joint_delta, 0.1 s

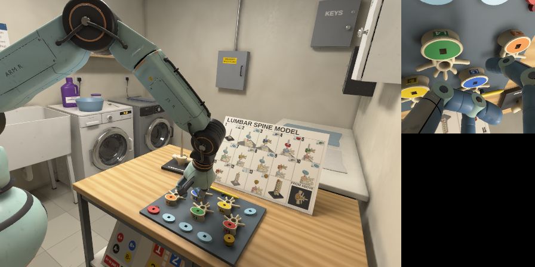R joints 63 47 89 34 51 -139, 325 -447 914, 30 23 -93, 56 75 36, 45, tips 0 28 102, 28 16 147, -27 16 146. Torso joints 317. Base. Camera -236 -671 1314, 89 35 -30, 38 -92 6

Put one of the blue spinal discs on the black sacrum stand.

R509495489391478522499t500500500i500500500m500500500 B500500500
